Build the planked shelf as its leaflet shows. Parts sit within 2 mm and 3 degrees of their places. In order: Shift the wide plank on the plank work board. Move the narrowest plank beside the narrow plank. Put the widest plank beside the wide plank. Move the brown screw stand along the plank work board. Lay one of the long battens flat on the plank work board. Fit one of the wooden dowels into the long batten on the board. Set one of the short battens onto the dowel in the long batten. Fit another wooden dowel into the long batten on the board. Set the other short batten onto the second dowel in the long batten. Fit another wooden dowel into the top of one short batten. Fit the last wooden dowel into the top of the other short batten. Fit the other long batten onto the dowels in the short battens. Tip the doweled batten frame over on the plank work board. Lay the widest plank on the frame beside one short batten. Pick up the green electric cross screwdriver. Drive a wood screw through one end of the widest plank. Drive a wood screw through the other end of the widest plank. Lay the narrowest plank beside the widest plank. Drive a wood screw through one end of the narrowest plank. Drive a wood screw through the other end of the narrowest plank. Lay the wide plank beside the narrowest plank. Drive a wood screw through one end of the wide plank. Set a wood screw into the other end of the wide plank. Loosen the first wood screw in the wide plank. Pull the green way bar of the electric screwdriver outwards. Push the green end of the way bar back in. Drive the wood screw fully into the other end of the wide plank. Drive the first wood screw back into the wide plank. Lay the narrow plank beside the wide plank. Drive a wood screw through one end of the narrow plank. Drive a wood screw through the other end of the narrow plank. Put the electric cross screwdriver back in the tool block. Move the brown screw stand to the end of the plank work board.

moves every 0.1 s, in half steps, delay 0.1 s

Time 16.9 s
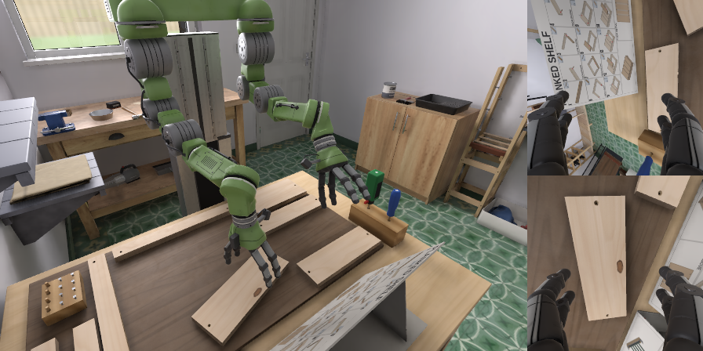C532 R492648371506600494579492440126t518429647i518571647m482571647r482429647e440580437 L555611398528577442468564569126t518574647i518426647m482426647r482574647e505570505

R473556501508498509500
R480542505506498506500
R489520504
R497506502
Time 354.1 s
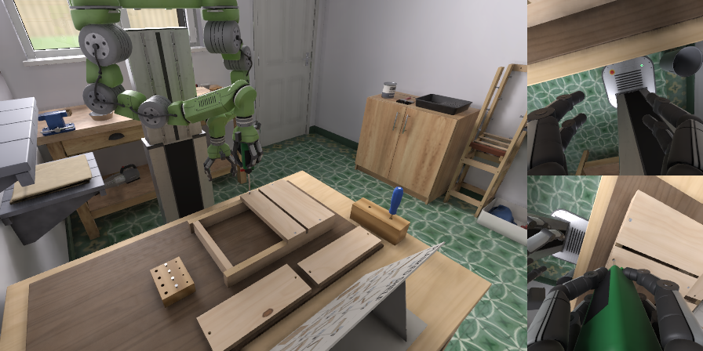C532 R486621471503600495585494448019t520484644i518518645m482517645r482483645e408573477 L454651501500600500406500466087t519551646i518449647m482449647r482551647e475584575

hold
R495528499
hold
R496530500
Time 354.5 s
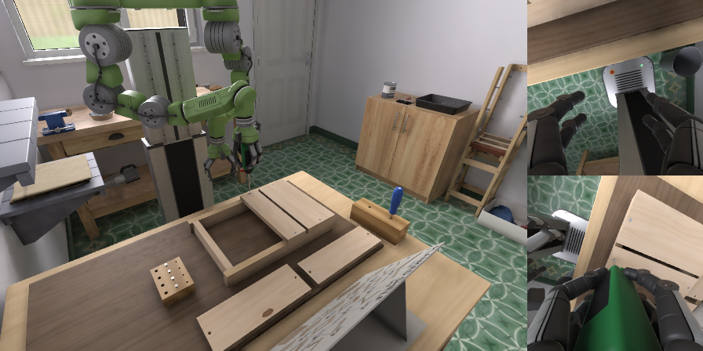C532 R486621471503600495585494448019t520484644i518518645m482517645r482483645e408573477 L454651501500600500406500466087t519551646i518449647m482449647r482551647e475584575

R496532500
hold
R496532500
hold
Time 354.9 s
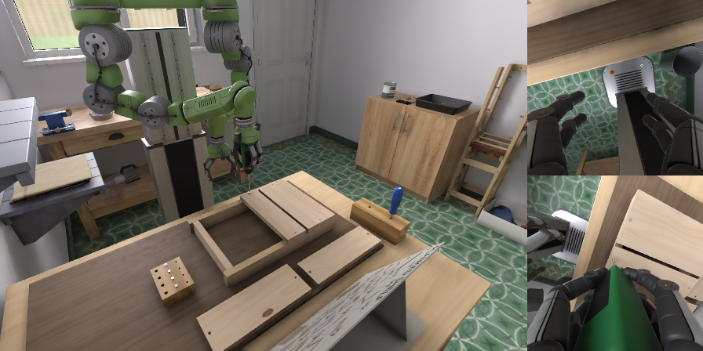C532 R486621471503600495585494448019t520484644i518518645m482517645r482483645e408573477 L454651502500600500406500466087t519551646i518449647m482449647r482551647e475584575

R497532502
R496532500
R496532500
R496532500
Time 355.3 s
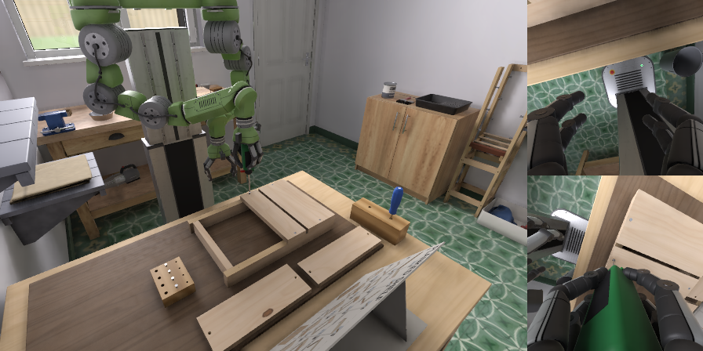C532 R486622471503600495585495448019t520484644i518518645m482517645r482483645e408573477 L454651501500600500406500466087t519551646i518449647m482449647r482551647e475584575

R496534500
hold
R496534500
hold
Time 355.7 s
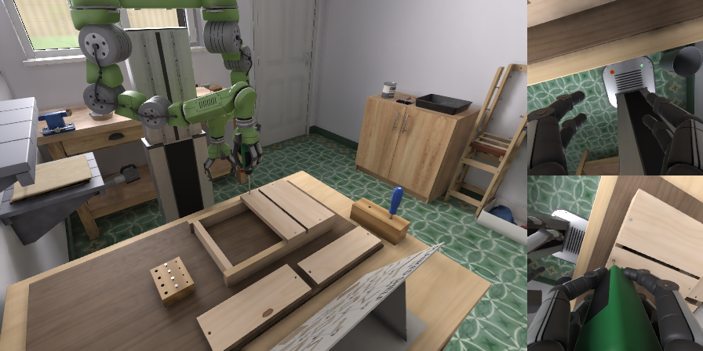C532 R486622471503600495586495448019t520484644i518518645m482517645r482483645e409573477 L454651502500600500406500466087t519551646i518449647m482449647r482551647e475584575

R496534500
R496534500
R496534500
R496534500
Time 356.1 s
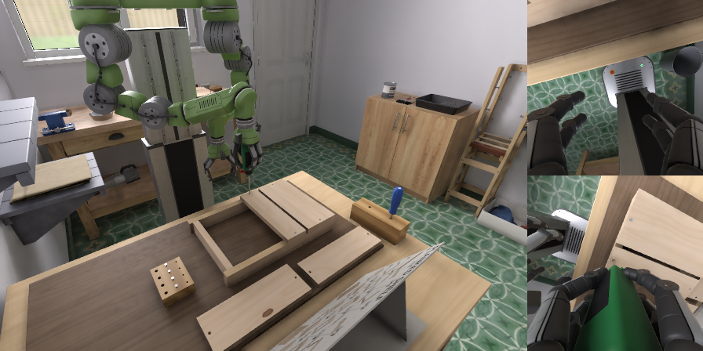C532 R486623471503600495586495449019t520484644i518518645m482517645r482483645e409573477 L454651502500600500406500466087t519551646i518449647m482449647r482551647e475584575

R496534500
R496534500
hold
R496534500
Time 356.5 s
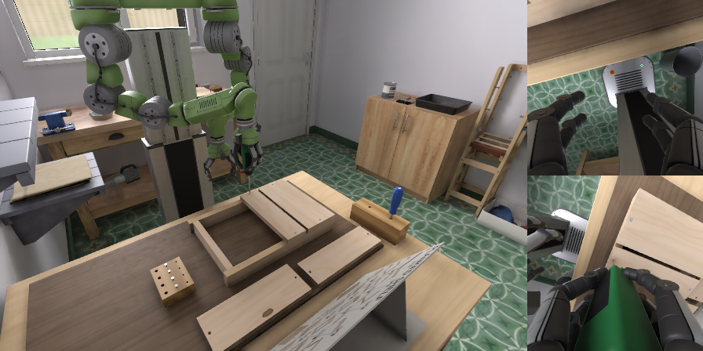C532 R486623471503600495586495449019t520484644i518518645m482517645r482483645e409573477 L454651502500600500406500466087t519551646i518449647m482449647r482551647e475584575

hold
hold
R496534500
hold
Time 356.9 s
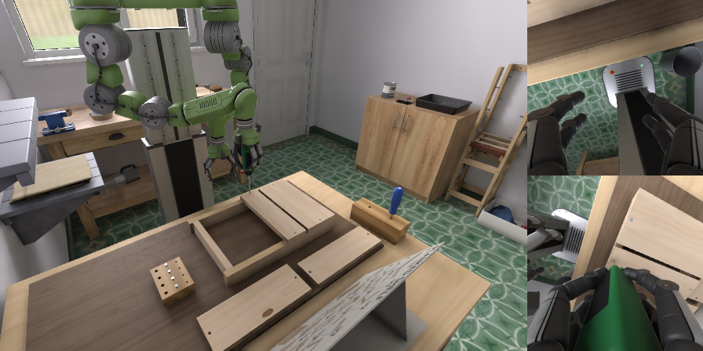C532 R486623471503600495586495449019t520484644i518518645m482517645r482483645e409574477 L454651502500600500406500466087t519551646i518449647m482449647r482551647e475584575

hold
hold
R496534500
hold
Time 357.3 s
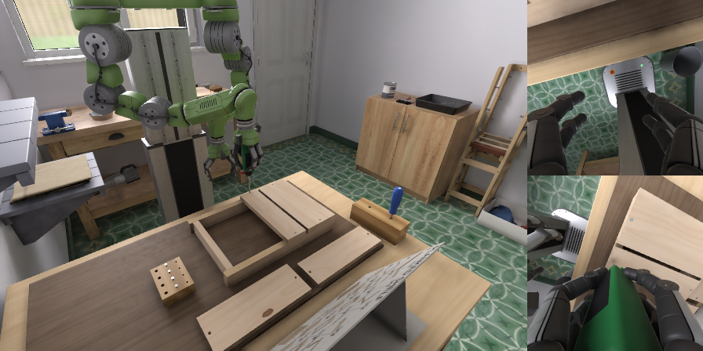C532 R486623471503600495586495449019t520484644i518518645m482517645r482483645e409574477 L454651502500600500406500466087t519551646i518449647m482449647r482551647e475584575

hold
hold
R496534500
hold
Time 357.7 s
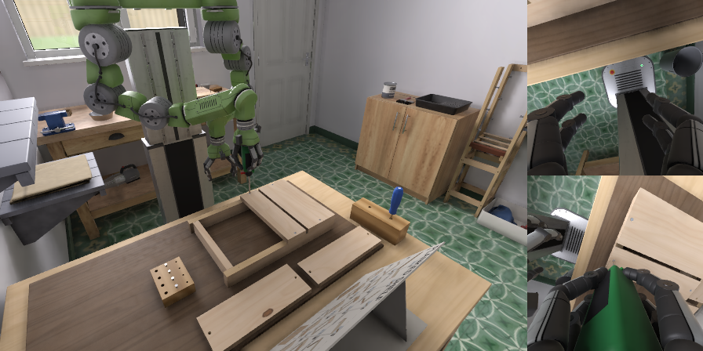C532 R486624472503600495586495449019t520484644i518518645m482517645r482483645e409574477 L454651502500600500406500466087t519551646i518449647m482449647r482551647e475584575

hold
hold
hold
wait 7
R495514499 L498492501500514500500t500503500i500497500m500497500r500503500
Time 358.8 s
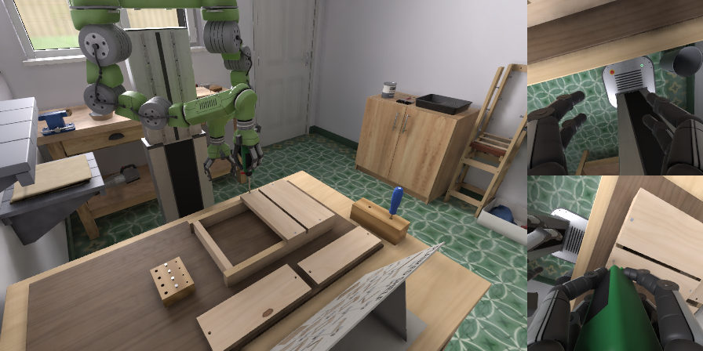C532 R486624472503600495586495449019t520484644i518518645m482517645r482483645e409574477 L454651502500600500406500466087t519551646i518449647m482449647r482551647e475584575

R495494499 L493484504500528500500t500509500i500491500m500491500r500509500
R496470498 L489478504500546500500t500513500i500486500m500486500r500514500
R493450495503502501500 L485474506500558500500t500514501i500484500m500484500r500517500
R476446474497494495500 L481474506500568500500t500511500
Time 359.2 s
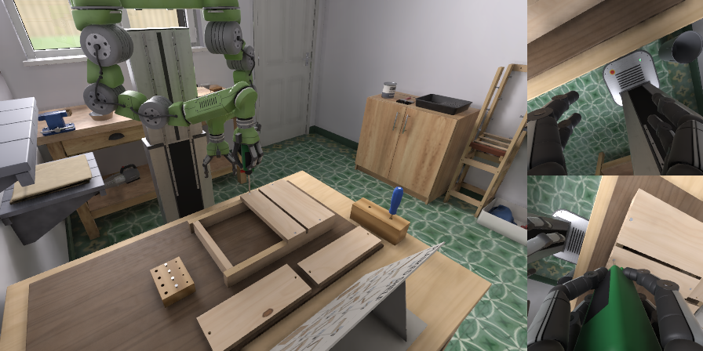C532 R486620471503600496585496448019t520484644i518518646m482517645r482483645e408573477 L453647502500600500401500489109t519563647i518437647m482437647r482562647e478583575

R455456450491484489500 L480476509502570499500
R429468437487478485500 L481478506502570499500
R411478436484476484500 L482478505500570500500
R399484440483476482500 L487480505500570500500
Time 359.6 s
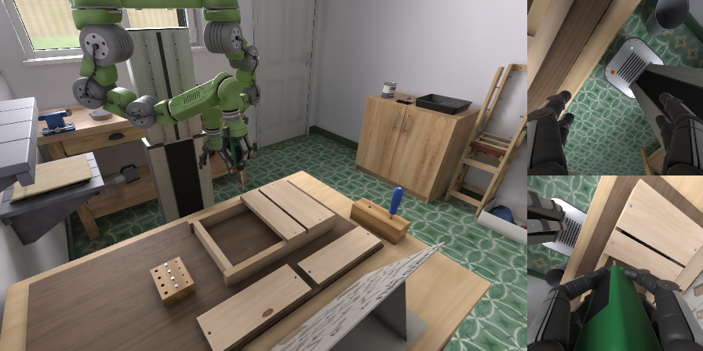C532 R476612461512599490590485459019t520484644i518518646m482517645r482483645e398573476 L449642504500600500407500538126t519571647i518429647m482429647r482571647e482583573

R394486448484478479500 L488480507500570500500
R391488454484480477500 L487480505500570500500
R390490461487480477500 L486482508500570500500
R399494468489484481500 L486482508500570500500
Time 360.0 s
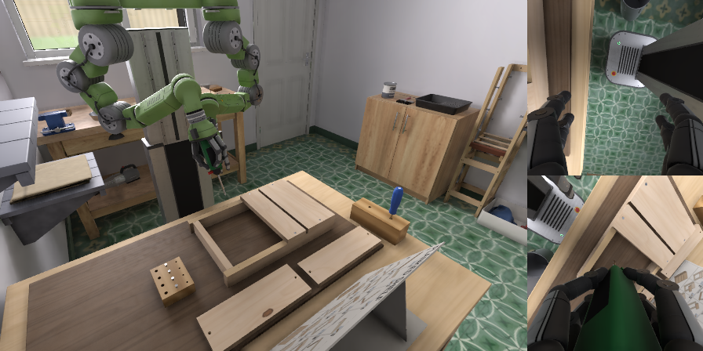C532 R455609451529594483591467475019t520484644i518518646m482516645r482483645e371578480 L447638505500600500437500578126t519571647i518429647m482429647r482571647e485582571

R413496476489488485500 L488480507500570500500
R431496484491492489500 L487478505502570499500
R451494491493494492500e472496536 L487478505502570499500e508530477
R475496496 L487478505500564500500
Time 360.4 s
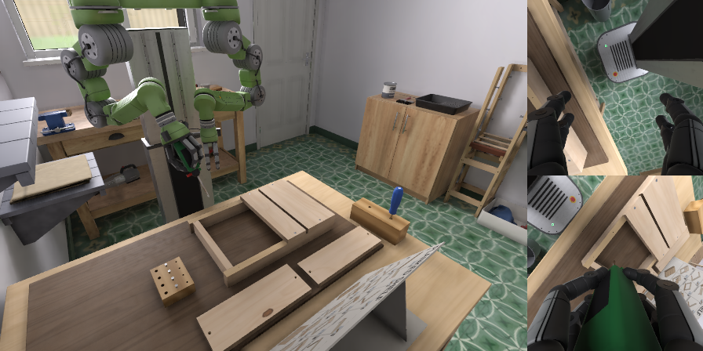C532 R439608446541589480589456485019t520484644i518518646m482516645r482483645e352578494 L444634506500600500482500598126t519571647i518429647m482429647r482571647e488582569

L487478505500556500500
L490480506502544499500
L491482505500532500500
L493490504500516500500
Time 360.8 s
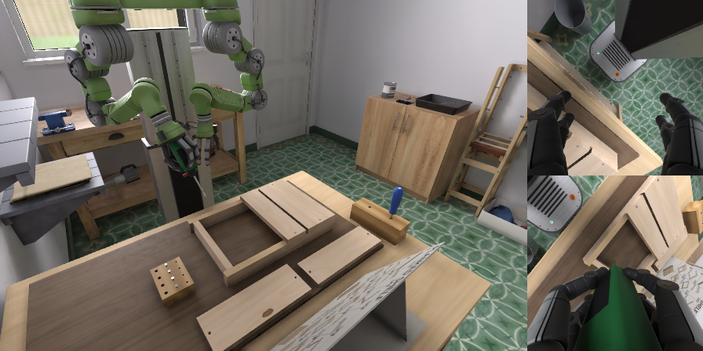C532 R437608446542588479588455487019t520484644i518518646m482516645r482483645e349579497 L442629507500600500519500598126t519571647i518429647m482429647r482571647e490586564

hold
hold
L500500500
hold
hold
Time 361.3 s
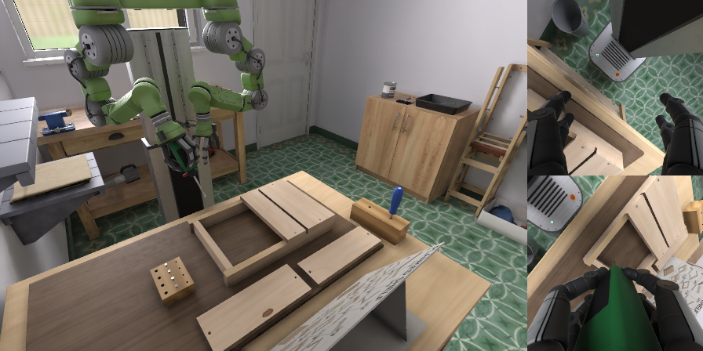C532 R437608446542589479588455486019t520484644i518518646m482516645r482483645e350579497 L441628508500600500523500597126t519571647i518429647m482429647r482571647e490586563

L502500499
R500500500
hold
R500500500
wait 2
B503500500
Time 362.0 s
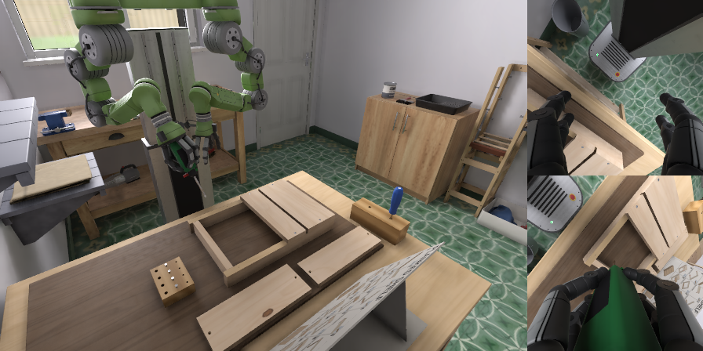C532 R437608446542589479588455486019t520484644i518518646m482516645r482483645e350579497 L441628508500600500523500597126t519571647i518429647m482429647r482571647e490585564

B513500500
L502502499 B528500500
B542500501
B552500501
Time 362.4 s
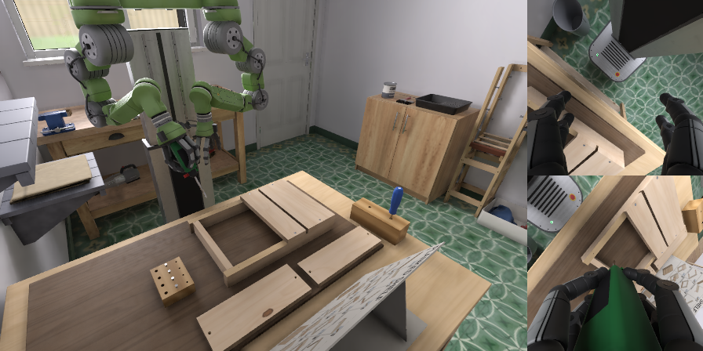C532 R439608444542588479588455487019t520484644i518518646m482516645r482483645e352579493 L443628505501600499523501597126t519571647i518429647m482429647r482571647e493586560

B556500501
B555501501
B547501501
B536500501
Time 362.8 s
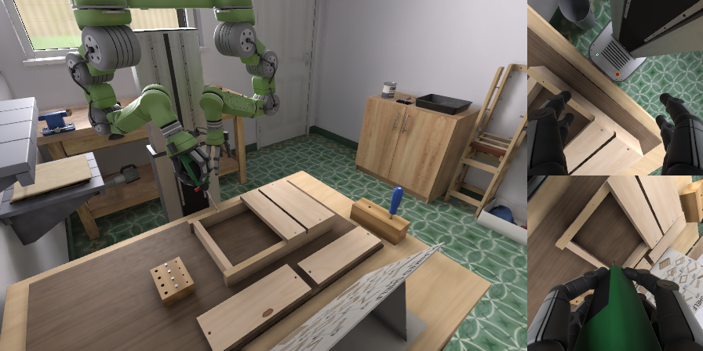C532 R453609423541589480589456486019t520484644i518518646m482516645r482483645e365579475 L457629485500600500523500597126t519571647i518429647m482429647r482571647e505586542

B522500501
hold
hold
hold
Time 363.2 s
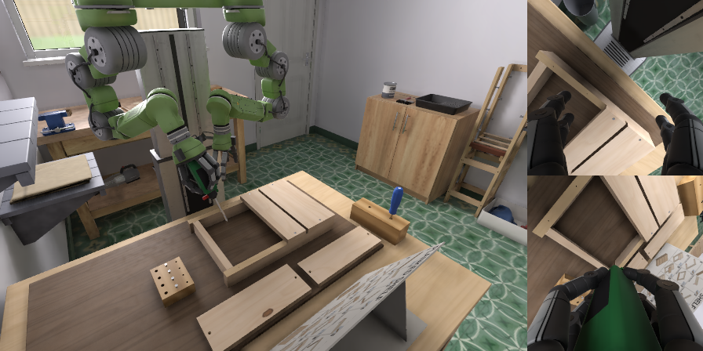C532 R459609415542589480589456487019t520484644i518518646m482516645r482483645e370578466 L463629476500600500523500597126t519571647i518429647m482429647r482571647e512585533

hold
hold
hold
hold
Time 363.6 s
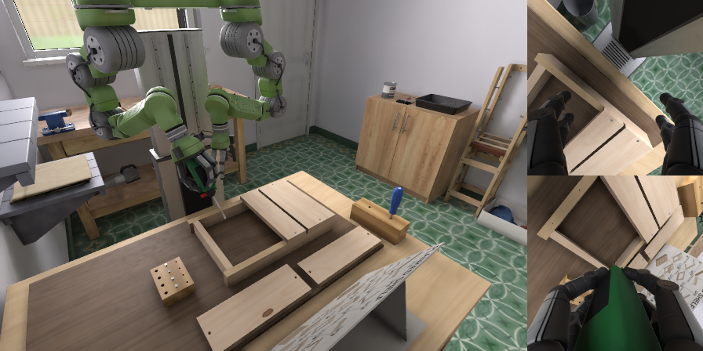C532 R458608416542588479588455487019t520484644i518518646m482516645r482483645e371579466 L462628478500600499523500597126t519571647i518429647m482429647r482571647e511586534

hold
hold
L498498504
L498500501
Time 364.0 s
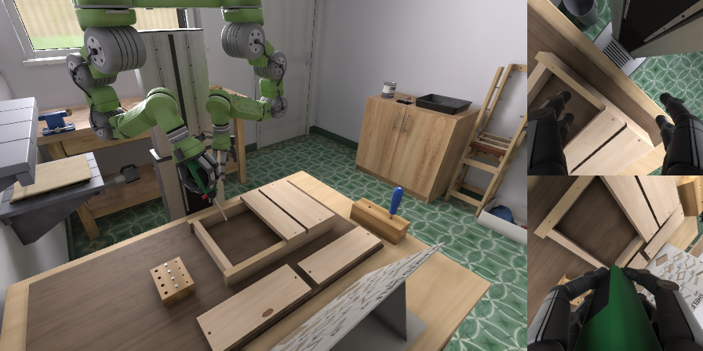C532 R459609415542589480589455487019t520484644i518518646m482516645r482483645e371579466 L463629477500600500523500597126t519571647i518429647m482429647r482571647e511586534

R500504500e500506500 L500506500e500506500
R501518497e500520500 L500520500e500520500
R499536498e500536500 L500536500e500536500
R500548500e498546501 L502550499e500546500
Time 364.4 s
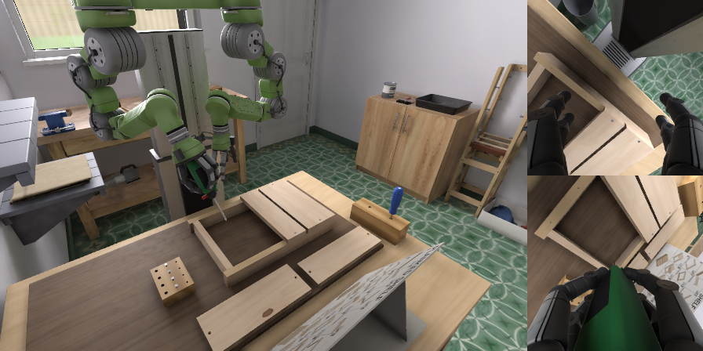C532 R459610416542589480588455487019t520484644i518518646m482516645r482483645e371580466 L462630478500600500523500597126t519571647i518429647m482429647r482571647e511587534

R498556501e497550502 L500560500e501552502
R498554501e498548501 L500556500e501550502
R498548501e500546500 L500548500e500548500
R500542500e502546499 L500542500e500546500
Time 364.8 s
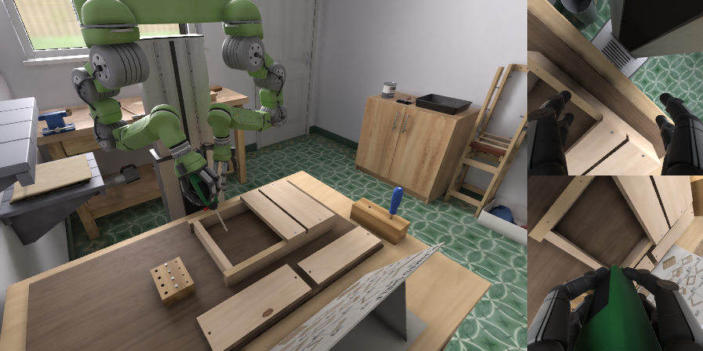C532 R458621416542589480589455487019t520484644i518518646m482516645r482483645e370590467 L463642478500600500523500597126t519571647i518429647m482429647r482571647e511597534

R500542500e502546499 L500546500e500546500
R500542500e502546499 L500544500e500546500
R500534500e503544498 L500536500e499542498
R500518500e503530498 L500520500e499530498
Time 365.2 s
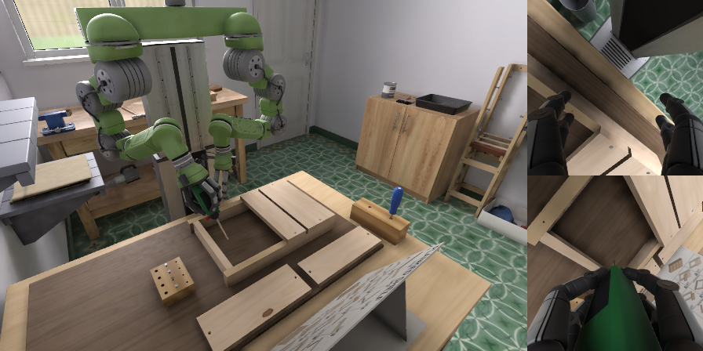C532 R459631416542589480588455487019t520484644i518518646m482516645r482483645e370600467 L463651478500600500523500597126t519571647i518429647m482429647r482571647e511607534

hold
hold
R498500501
hold
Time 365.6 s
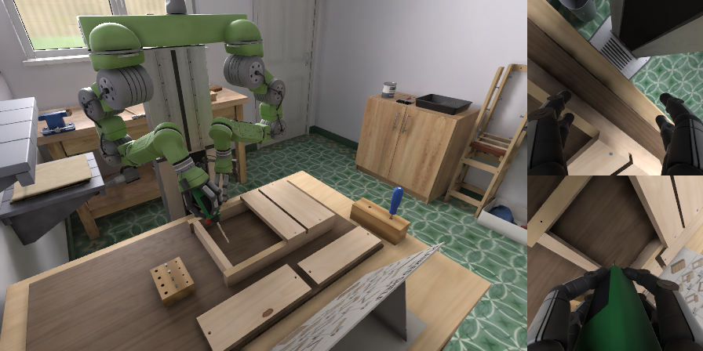C532 R459633416542589480588455487019t520484644i518518646m482516645r482483645e371603466 L463653478500600500523500597126t519571647i518429647m482429647r482571647e511610534

hold
L501498486500504500500
L503496464497508499500
L514482439494520497500
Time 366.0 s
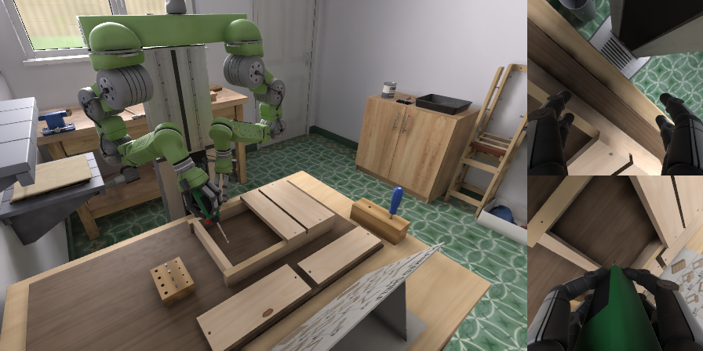C532 R459633416542589480588455487019t520484644i518518646m482516645r482483645e371603466 L463653477500600500524500597126t519571647i518429647m482429647r482571647e510611534

L524462422485534495500
L541448414480546493500
Re500502500 L557446414478550490500e444510486
L569456415479550487500e442508483
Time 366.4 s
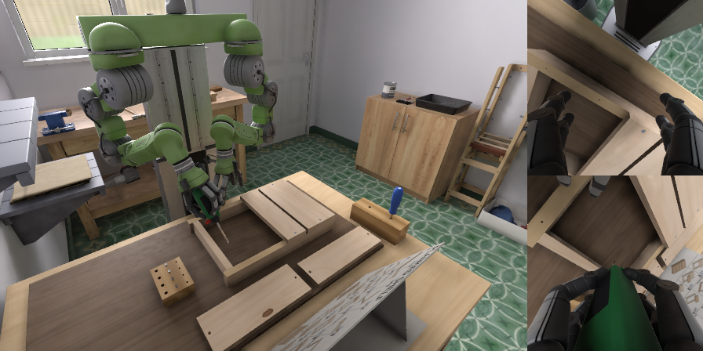C532 R458633416542589480588455487019t520484644i518518646m482516645r482483645e371603466 L467647462502600491544507590126t519571647i518429647m482429647r482571647e498614531

L574468412480546486500e443512468
L576482406486540487500
L575492402489534488500e460522422
L572500399494530490500
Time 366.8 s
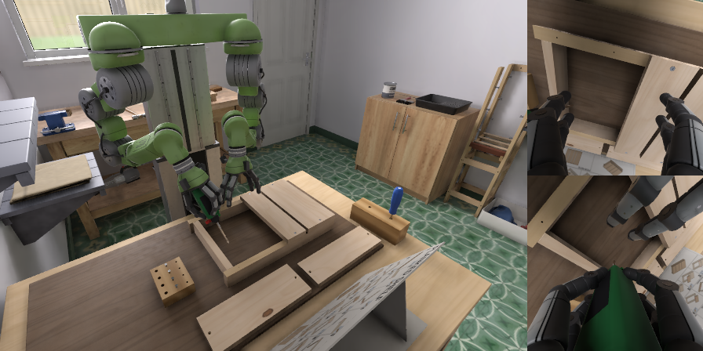C532 R458633416542589480588455487019t520484644i518518646m482516645r482483645e371604466 L482640444504597478571513570126t519571647i518429647m482429647r482571647e486617524

L568506397497530490500
L564510394498528492500
L561514394500526491500
L555516390502526492500
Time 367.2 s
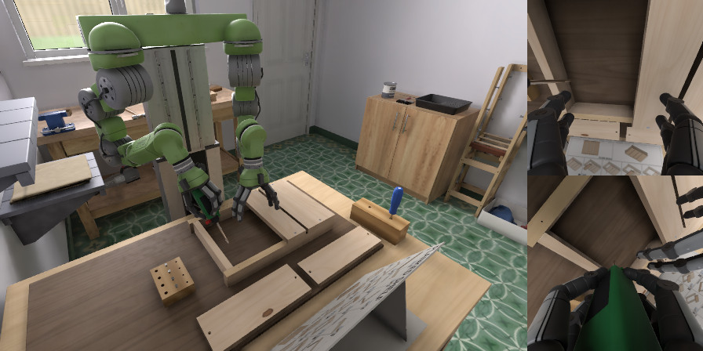C532 R458633415542589480588455487019t520484644i518518646m482516645r482483645e371604466 L496641423504597475584510553126t519571647i518429647m482429647r482571647e484620504

L548518390505526493500
L541520387509526495500
L535522383511526496500
L524522380512526498500
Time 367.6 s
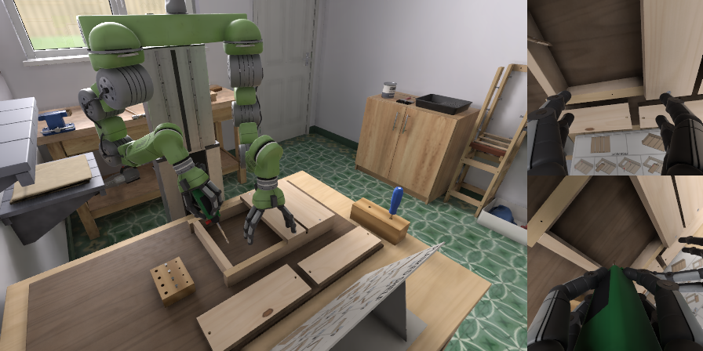C532 R459633415542589480588455487019t520484644i518518646m482516645r482483645e371604466 L506645400504598479593504536126t519571647i518429647m482429647r482571647e489619480

L515524381515528498500
L506524381518532499500
L496522385521536500500
L486520400516542500500
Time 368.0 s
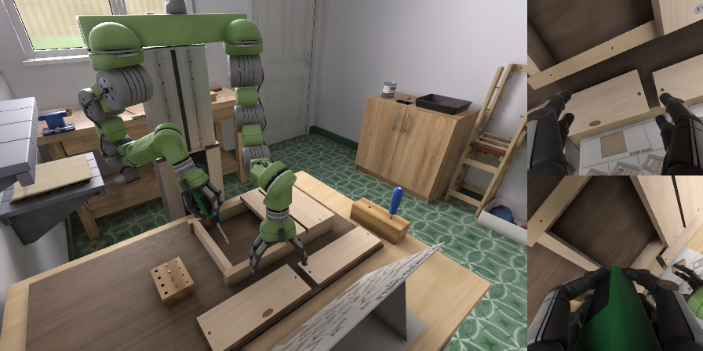C532 R459633415542589480589455487019t520484644i518518646m482516645r482483645e371604466 L511650376502600491599500517126t519571647i518429647m482429647r482571647e494609455

L478518430509552500500
L472518459504560500500
L468514484500566500500
L468512495497568499500
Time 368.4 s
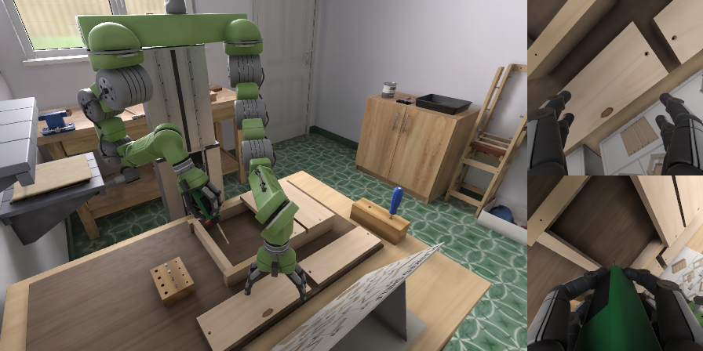C532 R458633415542589480588455487019t520484644i518518646m482516645r482483645e371604466 L508655360500600501598500482126t519571647i518429647m482429647r482571647e495594437

L469514502497568499500
L468514500498566501500e486512503
Re502498499 L468514500500560500500e487514501
L471512502500548500500e487510501
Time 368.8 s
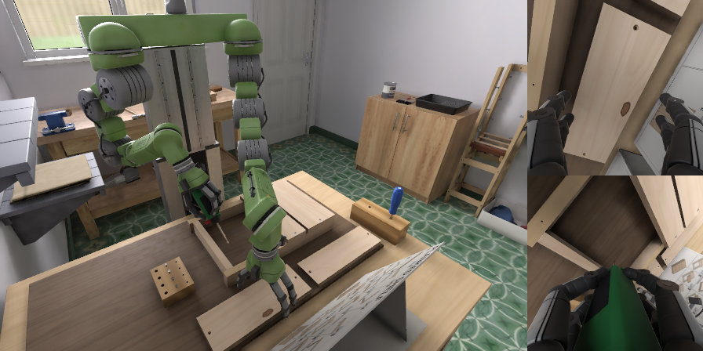C532 R458633415542589480588455487019t520484644i518518646m482516645r482483645e371604466 L501657360500600500579500439126t519571647i518429647m482429647r482571647e492595436

L475508500500536500500
L483508503500524500500
L492502502498512501500
L498500504498504501500
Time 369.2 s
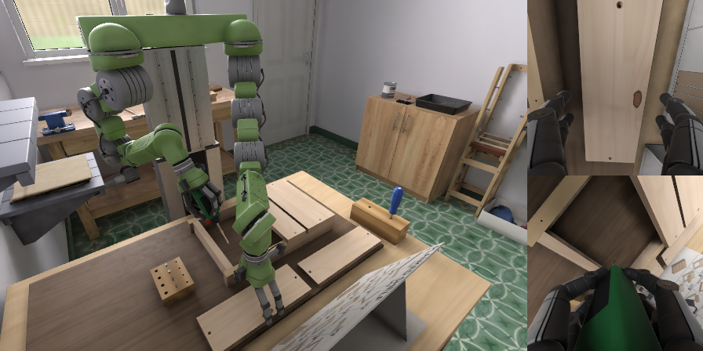C532 R458633415542589480588455487019t520484644i518518646m482516645r482483645e371603466 L496660359500600501559500420126t519571647i518429647m482429647r482571647e489596436

hold
hold
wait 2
L500496504
hold
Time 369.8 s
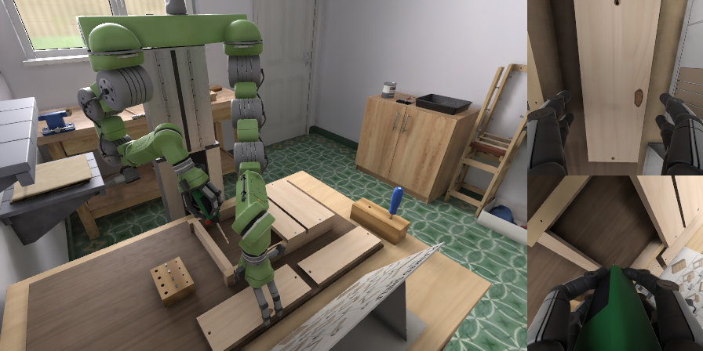C532 R458633415542589480588455487019t520484644i518518646m482516645r482483645e371603466 L496660359500600500558500419126t519571647i518429647m482429647r482571647e489597437

L502496503
hold
hold
L499516503
L498532504
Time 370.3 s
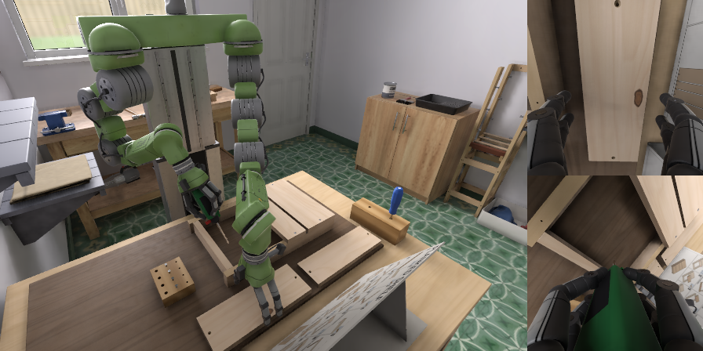C532 R458633415542589480588455487019t520484644i518518646m482516645r482483645e371603466 L496660360500600500558500419126t519571647i518429647m482429647r482571647e489597437

L499540505
L500534504
L502520503
hold
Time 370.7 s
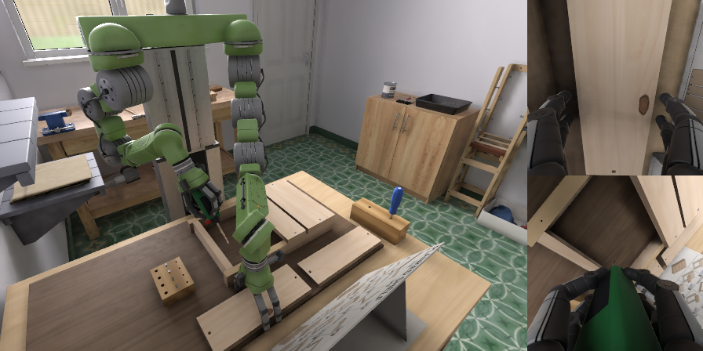C532 R458633415542589480588455487019t520484644i518518646m482516645r482483645e371603466 L496667360500600500558500419126t519571647i518429647m482429647r482571647e489597436

L501498502
hold
Lt500496500i500502500m500502500r500498500
L499498503t500494500i500504500m500504500r500495500
hold
Lt500497500i500504500m500503500r500496500
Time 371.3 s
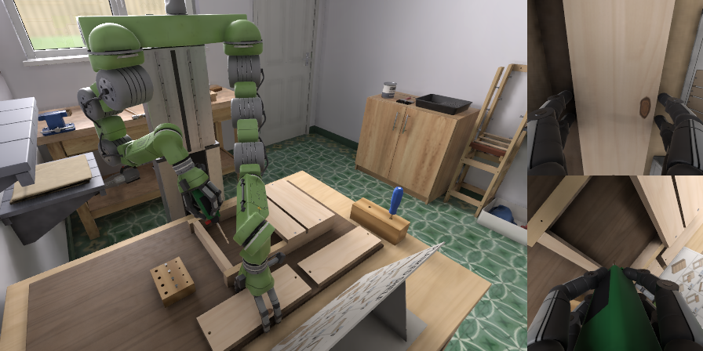C532 R458633415542589480588455487019t520484644i518518646m482516645r482483645e371603466 L496668360500600500558500419120t519567647i518431647m482431647r482569647e489597436

Lt500498500i500504500m500503500r500496500
Lt500498500m500503500r500496500
Lt500498500i500503500m500503500r500496500
Lt500497500i500503500m500503500r500496500
Lt500497500i500503499m500503499r500501500
Lt500499500i500498499m500503499
Lt500483502i500526502m500526502r500472501
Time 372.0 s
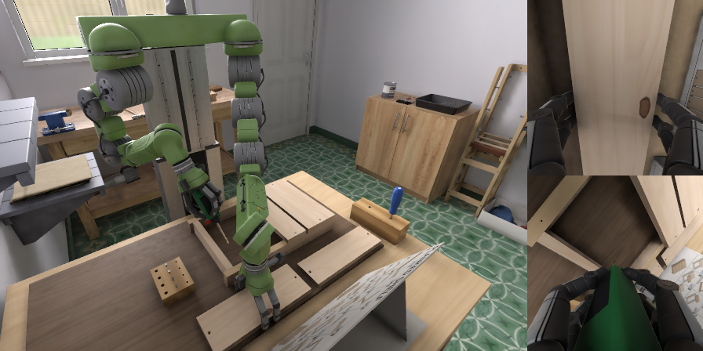C532 R458633415542589480588455487019t520484644i518518646m482516645r482483645e371603466 L496668360500600500558500419108t519562646i518438647m482438647r482563647e489597436

Lt500463499i500555495m500553495r500443493
Lt500447492i500574481m500573482r500425479
Lm500573481
hold
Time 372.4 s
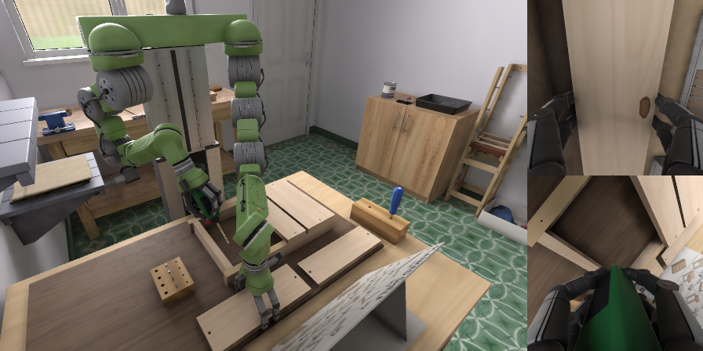C532 R458633415542589480588455487019t520484644i518518646m482516645r482483645e371603466 L496668360500600500558500419102t519559647i518441647m482441647r482559647e489597436

hold
Lr500427479
R498494501 L501494502
R493482492500506500500 L501478502
R487468482500514500500t498536477i500447456m500449457r500551459e520514503 L500454504500498500500
R481458467500520500500e536522503 L495426512500486500500e501502502
